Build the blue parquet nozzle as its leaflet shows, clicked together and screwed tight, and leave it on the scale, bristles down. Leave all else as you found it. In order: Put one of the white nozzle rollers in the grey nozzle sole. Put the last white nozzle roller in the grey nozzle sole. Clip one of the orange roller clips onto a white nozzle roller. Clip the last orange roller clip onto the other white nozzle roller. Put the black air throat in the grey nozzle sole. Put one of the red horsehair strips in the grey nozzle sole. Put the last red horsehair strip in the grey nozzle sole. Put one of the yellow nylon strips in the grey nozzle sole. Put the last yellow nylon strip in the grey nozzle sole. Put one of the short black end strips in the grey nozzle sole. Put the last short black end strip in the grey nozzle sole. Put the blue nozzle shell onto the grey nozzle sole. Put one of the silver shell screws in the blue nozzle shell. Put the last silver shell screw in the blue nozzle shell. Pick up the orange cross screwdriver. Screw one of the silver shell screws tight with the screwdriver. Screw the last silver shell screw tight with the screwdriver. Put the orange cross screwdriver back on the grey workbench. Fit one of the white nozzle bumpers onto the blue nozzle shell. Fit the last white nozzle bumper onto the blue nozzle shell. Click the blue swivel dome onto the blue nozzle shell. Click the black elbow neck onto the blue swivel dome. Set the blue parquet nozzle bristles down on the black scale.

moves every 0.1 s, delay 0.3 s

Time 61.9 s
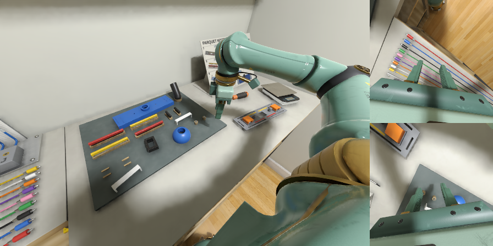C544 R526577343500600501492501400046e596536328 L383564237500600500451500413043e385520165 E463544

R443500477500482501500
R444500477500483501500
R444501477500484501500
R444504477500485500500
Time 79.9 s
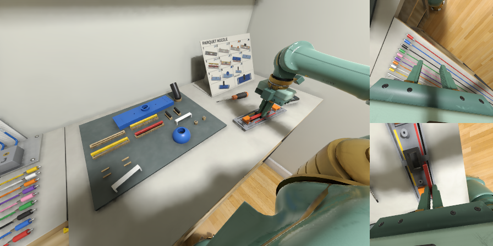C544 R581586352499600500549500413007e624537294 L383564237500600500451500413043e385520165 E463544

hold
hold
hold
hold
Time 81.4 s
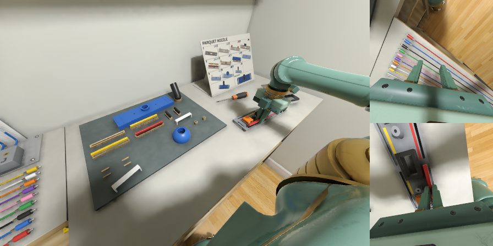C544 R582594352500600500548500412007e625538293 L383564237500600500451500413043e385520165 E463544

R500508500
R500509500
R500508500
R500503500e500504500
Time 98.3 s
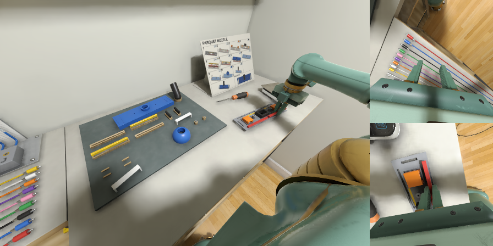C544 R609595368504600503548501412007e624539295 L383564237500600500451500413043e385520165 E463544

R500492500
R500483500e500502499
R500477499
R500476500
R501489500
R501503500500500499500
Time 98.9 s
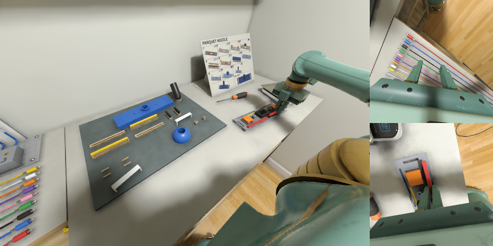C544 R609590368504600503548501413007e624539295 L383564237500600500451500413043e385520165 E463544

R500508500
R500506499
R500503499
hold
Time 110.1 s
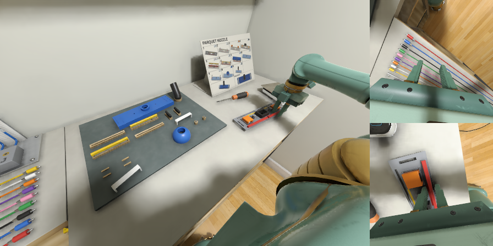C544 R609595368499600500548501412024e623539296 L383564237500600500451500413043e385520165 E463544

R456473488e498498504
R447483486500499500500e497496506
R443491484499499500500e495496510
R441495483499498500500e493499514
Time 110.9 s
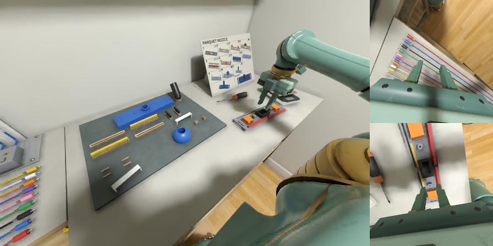C544 R577578358500600501551501414026e620536302 L383564237500600500451500413043e385520165 E463544

R440500483
R440500483500498501500
R441500483
R441500483500498501500e461502534
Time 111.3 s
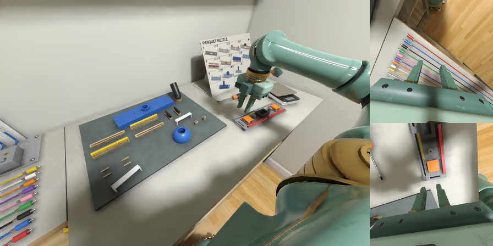C544 R553578351500600500553500415026e611537314 L383564237500600500451500413043e385520165 E463544

R441500484
R441499484500498500500
R441500483500498500500
R441500483500498501500
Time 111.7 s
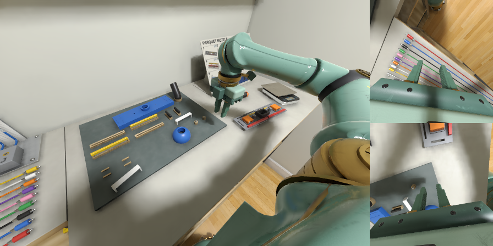C544 R531578344500600500554500416026e599539325 L383564237500600500451500413043e385520165 E463544

R441500483500498501500
R441499484
R441499484500498501500
R441500484
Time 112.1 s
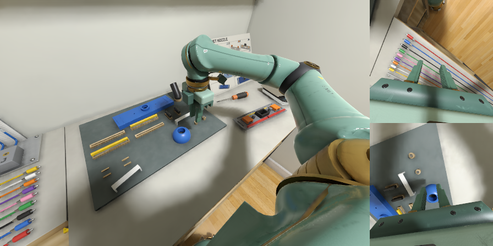C544 R503578336500600500557500418026e571538339 L383564237500600500451500413043e385520165 E463544

R442500484500498501500
R442500484
R441500484501499501500
R441500483501499501500
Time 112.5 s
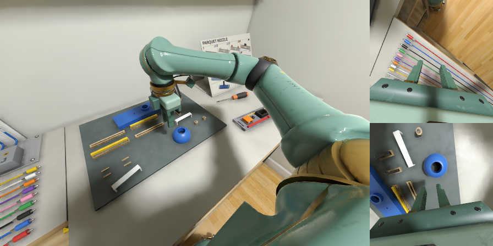C544 R478578329500600500559499419026e545536340 L383564237500600500451500413043e385520165 E463544

R442502484501498501500e444505481
R444504485
R451508487500499501500
R459511489
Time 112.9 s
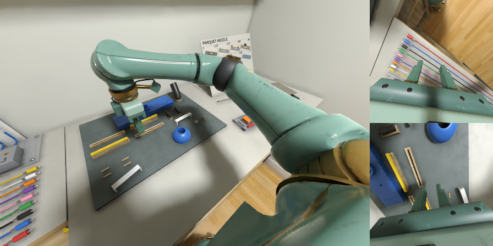C544 R454578321501600500560499420026e520536334 L383564237500600500451500413043e385520165 E463544

R473516493
R485518496
R495515499
R499508501
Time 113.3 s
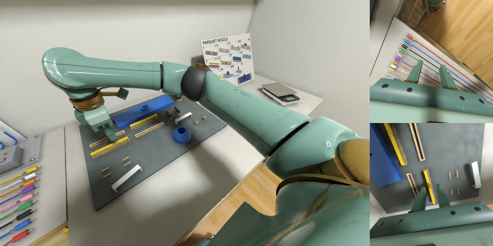C544 R435582315501600500561499421026e504539324 L383564237500600500451500413043e385520165 E463544

R500503500
R500501500
hold
hold
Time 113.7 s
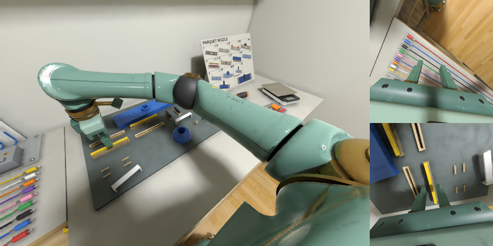C544 R432587315500600500561500421026e503542323 L383564237500600500451500413043e385520165 E463544

hold
R502505501
R502511501
R502513501500499500500
R501511500
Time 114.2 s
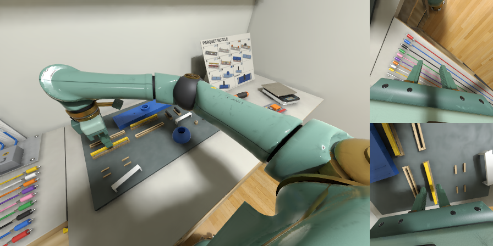C544 R432588315500600500561500421026e504543323 L383564237500600500451500413043e385520165 E463544

R500506500
hold
hold
hold
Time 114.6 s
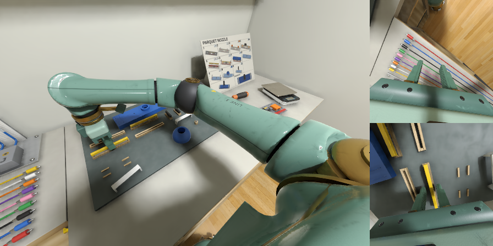C544 R432593315500600500562500421026e504546323 L383564237500600500451500413043e385520165 E463544

R501500500501500501474
hold
R501499499500500500500
hold
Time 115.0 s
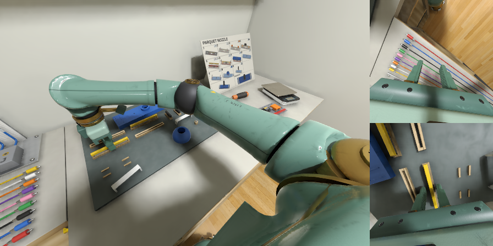C544 R432593315500600500562501422011e504546323 L383564237500600500451500413043e385520165 E463544

hold
hold
R500490500
R502480501
R513471504500501500500
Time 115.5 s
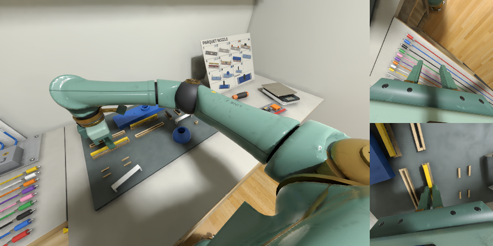C544 R432593315500600500562500421007e504546323 L383564237500600500451500413043e385520165 E463544

R527468508
R542472514500501500500
R553480518499502499500
R559487520499502499500
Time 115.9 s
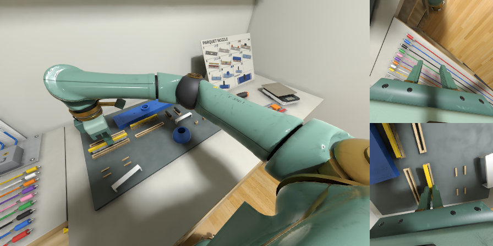C544 R436584317499600501561501421007e509539327 L383564237500600500451500413043e385520165 E463544

R560492520e556498519
R560495520499502499500e557501514
R561497520e557501509
R561499520500502498500e559501505
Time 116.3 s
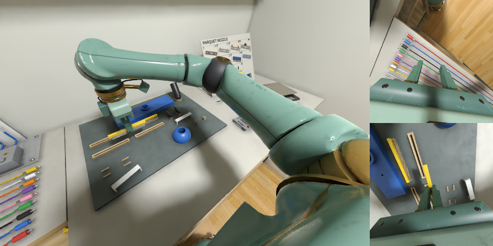C544 R457576325498600501560502420007e532535338 L383564237500600500451500413043e385520165 E463544

R561500520500502499500
R561500520499502499500
R561500520499502499500
R561500520500502499500
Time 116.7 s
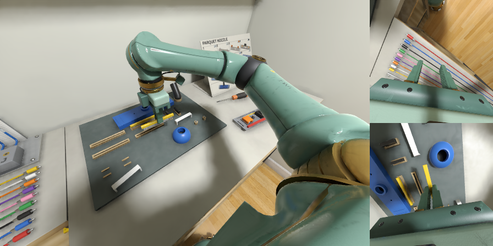C544 R482576334499600501558501418007e557536341 L383564237500600500451500413043e385521165 E463544

R560500520500502499500
R560500520500502499500
R561500520500503499500
R561500520
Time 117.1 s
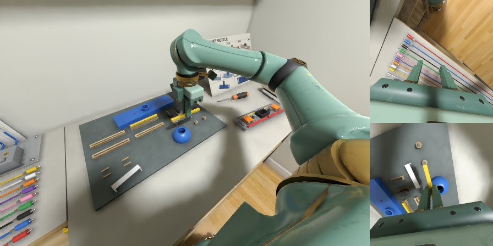C544 R507576343499600501555501417007e581537335 L383564237500600500451500413043e385520165 E463544

R561500520500502499500
R561501520499502499500
R560502520500502499500
R560505520500502499500
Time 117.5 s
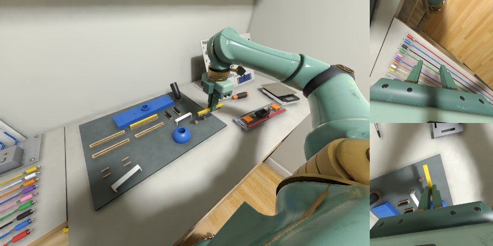C544 R529576351499600501553501415007e596538327 L383564237500600500451500413043e385520165 E463544

R558507519
R552511517
R543515514501501500500
R530519510
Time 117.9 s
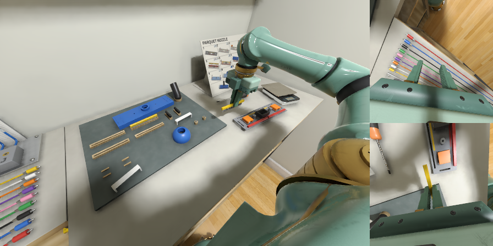C544 R557577361499600500550500414007e612537313 L383564237500600500451500413043e385520165 E463544

R518520506500501499500
R509516502500501499500
R503509500
R500504500
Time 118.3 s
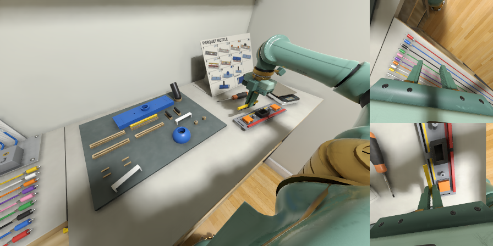C544 R573584367499600500549501413007e616536308 L383564237500600500451500413043e385520165 E463544

hold
hold
hold
hold
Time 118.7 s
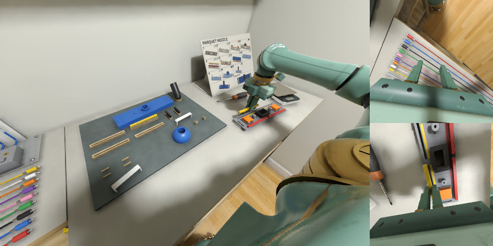C544 R574588368500600500549500413007e616537308 L383564237500600500451500413043e385520165 E463544

R500500498
R500501497500500501500
R500502497
R500502498500500501500
R500503498
R500505499
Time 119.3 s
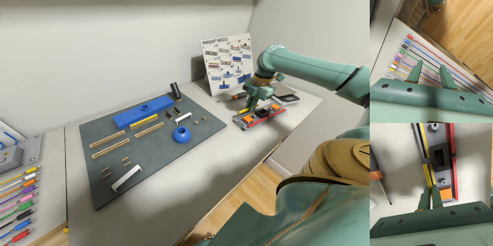C544 R574589367499600500549501413007e617536308 L383564237500600500451500413043e385520165 E463544

R501507499
R500509500
R501510500
R500509500
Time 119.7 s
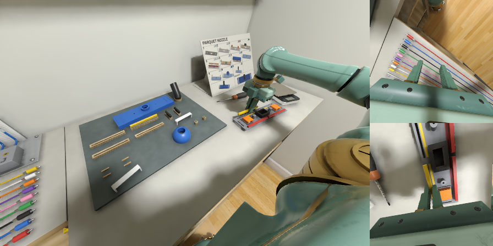C544 R574590366499600500549501413007e617536307 L383564237500600500451500413043e385520165 E463544

R500508499
R500507499501500500500
R500506499
R500508499
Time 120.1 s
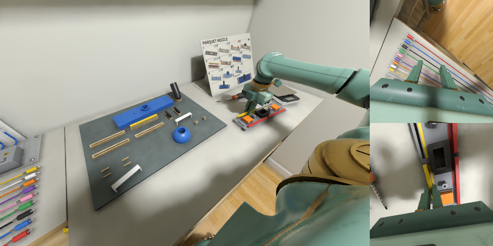C544 R574594367499600500549501413007e617537307 L383564237500600500451500413043e385520165 E463544

hold
hold
R500502499
R501498499
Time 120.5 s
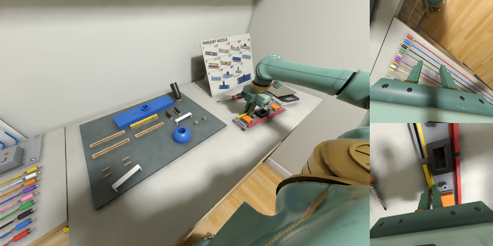C544 R574596367499600502549502413007e617537307 L383564237500600500451500413043e385520165 E463544

R500496500
R500495500
R500496499
hold
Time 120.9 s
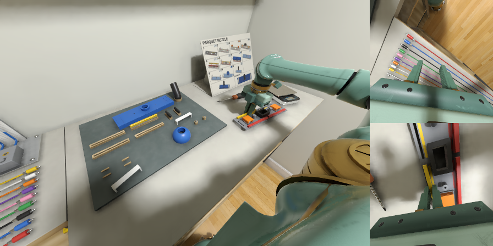C544 R574595366499600501549502413007e617536307 L383564237500600500451500413043e385520165 E463544

hold
R500499500
hold
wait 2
R500501500
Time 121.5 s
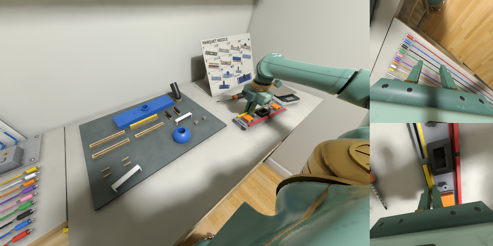C544 R574594366498600501549502413007e617536307 L383564237500600500451500413043e385520165 E463544

R500503500
R500503499
hold
hold
hold
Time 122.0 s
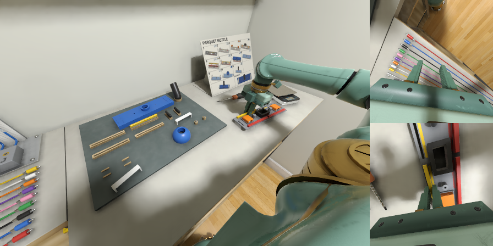C544 R574595367499600501549502413007e617536307 L383564237500600500451500413043e385520165 E463544

R501500500499500500513
hold
hold
hold
hold
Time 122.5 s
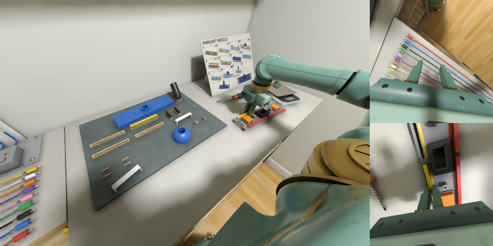C544 R574595367499600501549501413020e617536307 L383564237500600500451500413043e385520165 E463544

hold
R500488499
R497475499
R485466498
R469466496500499500500
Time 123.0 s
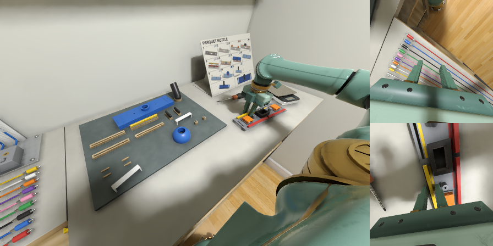C544 R574594366499600500549501413020e617536307 L383564237500600500451500413043e385520165 E463544

R454474495500498500500
R444484493500498500500
R440492492500498500500
R439495492500498500500e468503532
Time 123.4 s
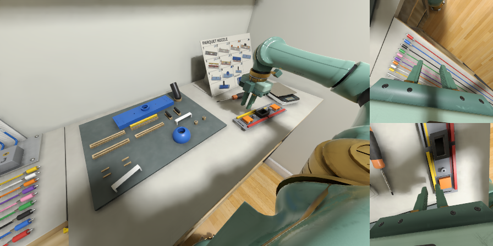C544 R562581365499600501550501413020e613537313 L383564237500600500451500413043e385520165 E463544

R439497492500498500500
R439498492500498500500
R440500492500497500500
R440500492
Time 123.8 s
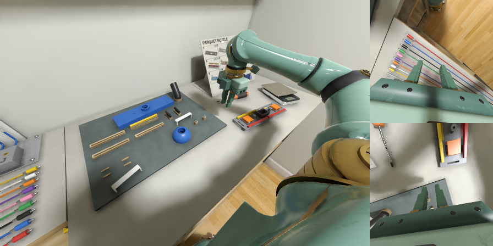C544 R537578361499600501552501415020e599538325 L383564236500600500451500413043e385520165 E463544

R440500492500498501500
R440500492500497501500
R439499492
R439499492501498500500
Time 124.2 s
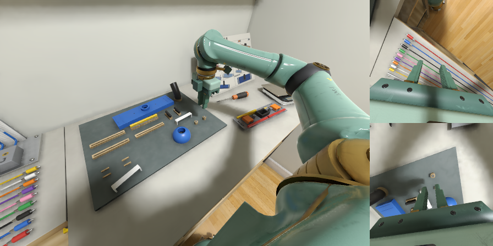C544 R511578357500600500555500417020e579538336 L383564236500600500451500413043e385520165 E463544

R440500492501497500500
R440500492500497501500
R440501493500498501500
R442503493501498501500
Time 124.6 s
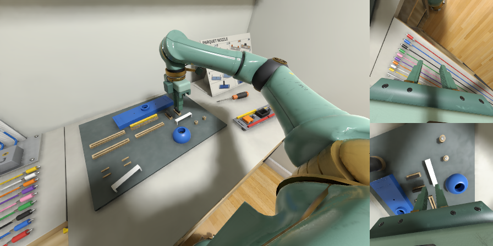C544 R489578354501600500558500418020e562538340 L383564236500600500451500413043e385520165 E463544

R449506494
R458509494500499501500
R471513496500499501500
R484516499
